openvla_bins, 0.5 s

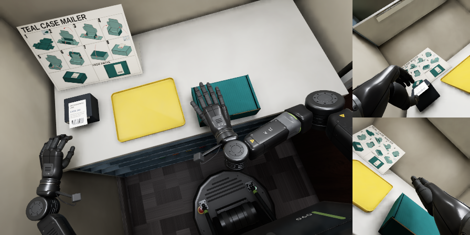R 109 -16 757, -6 -17 98, -31 -93 -18, 29, tips 55 104 75, 26 143 97, 5 153 102, -18 145 97, -40 124 84. L -392 97 762, 7 -49 87, 6 87 49, 32, tips 15 -23 125, 21 -70 126, 4 -70 125, -13 -71 122, -28 -73 109. Base. Camera 1704, -10 -32 -94

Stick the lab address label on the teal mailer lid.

128 128 128 128 128 128 79 128 128 128 128 128 128 128 128 128 128 128 128 128 127 129 127 106 174 166 110 88 86 128 128 128 128 128 128 128 128 128 128 128 128 128 128 128 128 128 128
